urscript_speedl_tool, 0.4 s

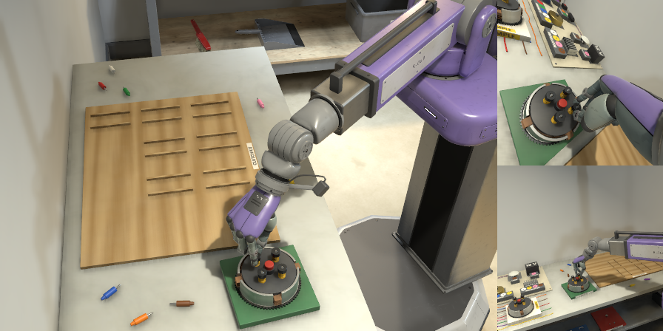R 15 901 753, 0 100 0, -66 0 -75, 0, tips 14 41 121, 25 63 123, 5 43 117, -8 28 64, -17 31 56. Base. Camera 1847, 0 67 74, 100 0 0

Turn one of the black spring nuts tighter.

speedl(in_tool([0.001, -0.003, 0.001, 0.01, 0.00, 0.57]), a=5)
rq_move(255)
set_thumb([0.002, 0.000, -0.001])
set_index([0.000, 0.000, 0.000])
set_middle([0.000, 0.000, 0.000])
set_ring([0.000, 0.000, 0.000])
set_little([0.000, 0.000, 0.000])
set_base([0.000, 0.000, 0.000])
